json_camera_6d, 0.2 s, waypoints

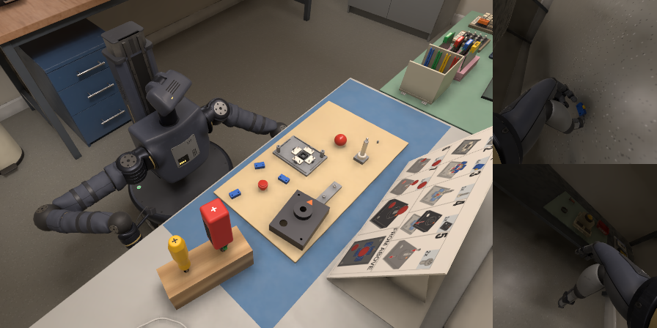R -312 360 1198, 5 64 77, 70 52 -48, 96, tips 15 -12 123, 21 106 124, 4 106 125, -13 107 122, -28 104 102. L 288 305 1764, 20 72 66, 65 -61 47, 22, tips 15 -21 124, 15 -72 125, 7 -44 74, -10 -40 66, -21 -39 60. Base. Camera 1585, -5 -64 -77
{"right": {"position": [-0.312, 0.360, 1.198], "rotation": [0.709, -0.561, 0.427, 0.703, 0.524, -0.481], "gripper": 0.096, "thumb": [0.015, -0.012, 0.123], "index": [0.021, 0.106, 0.124], "middle": [0.004, 0.106, 0.125], "ring": [-0.013, 0.107, 0.122], "little": [-0.028, 0.104, 0.102]}, "left": {"position": [0.288, 0.305, 1.764], "rotation": [-0.736, -0.331, 0.591, 0.646, -0.605, 0.466], "gripper": 0.022, "thumb": [0.015, -0.021, 0.124], "index": [0.015, -0.072, 0.125], "middle": [0.007, -0.044, 0.074], "ring": [-0.010, -0.040, 0.066], "little": [-0.021, -0.039, 0.060]}, "base": [0.000, 0.000, 0.000]}

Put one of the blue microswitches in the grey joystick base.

{"right": {"position": [-0.312, 0.359, 1.198], "rotation": [0.709, -0.561, 0.427, 0.703, 0.523, -0.481], "gripper": 0.096, "thumb": [0.015, -0.012, 0.123], "index": [0.021, 0.106, 0.124], "middle": [0.004, 0.106, 0.125], "ring": [-0.013, 0.107, 0.122], "little": [-0.028, 0.104, 0.102]}, "left": {"position": [0.289, 0.311, 1.771], "rotation": [-0.733, -0.334, 0.593, 0.650, -0.603, 0.463], "gripper": 0.023, "thumb": [0.015, -0.021, 0.124], "index": [0.015, -0.072, 0.125], "middle": [0.006, -0.044, 0.073], "ring": [-0.010, -0.040, 0.066], "little": [-0.021, -0.039, 0.060]}, "base": [-0.001, 0.000, 0.000]}
